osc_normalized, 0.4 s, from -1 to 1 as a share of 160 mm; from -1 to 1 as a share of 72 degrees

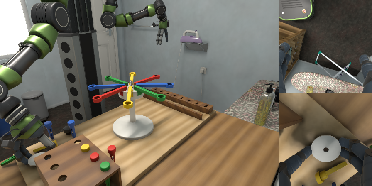R 182 -655 38, 0 0 -100, -94 -33 0, 49, tips 0 -33 145, 12 32 147, -12 33 147. L 329 381 260, 0 0 -100, 17 99 0, 126, tips 0 75 145, 12 -74 147, -12 -74 147. Base. Camera 655 -944 449, -34 85 -41, 93 36 -3

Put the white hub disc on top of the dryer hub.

[0.006, 0.005, 0.242, 0.000, 0.000, 0.000, 0.49, 0.000, 0.039, -0.008, 0.000, -0.029, -0.003, 0.000, -0.038, -0.001, 0.000, 0.000, 0.000, 0.000, 0.000, 0.000, -1.00, 0.000, 0.000, 0.000, 0.000, 0.000, 0.000, 0.000, 0.000, 0.000, 0.000, 0.000, 0.000]
